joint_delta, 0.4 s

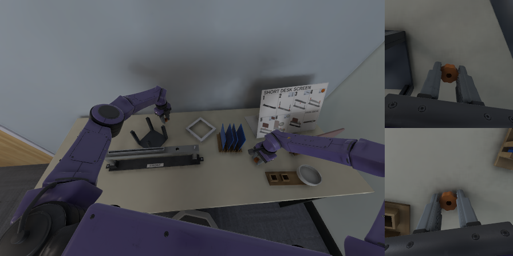R joints 105 45 37 96 85 55 -95, 491 -292 15, 0 0 -100, 84 54 0, 29. L joints 87 23 56 41 94 78 51, 656 291 55, 0 0 -100, 87 -50 0, 28. Torso joints 759. Base. Camera 124 13 707, 60 11 -79, 18 -98 0

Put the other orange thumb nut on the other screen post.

R511503499506501508495489 L500500500501500500500490 B500500500
